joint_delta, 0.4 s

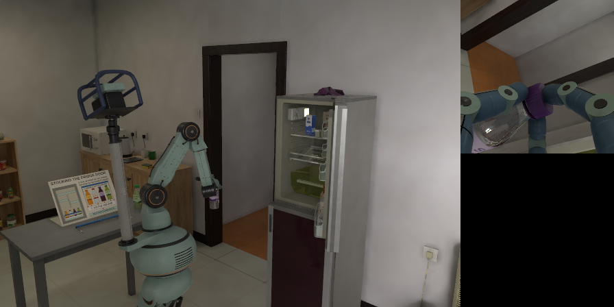R joints 110 31 141 -59 -84 69, 23 -490 1087, 62 -78 -10, -62 -57 54, 21, tips 0 -19 146, 12 7 146, -20 11 145. Torso joints 290. Base. Camera -1555 1153 1761, 64 -74 -21, -75 -66 0

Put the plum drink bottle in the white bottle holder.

R555489488686564510485t500521489i478483483m526488485
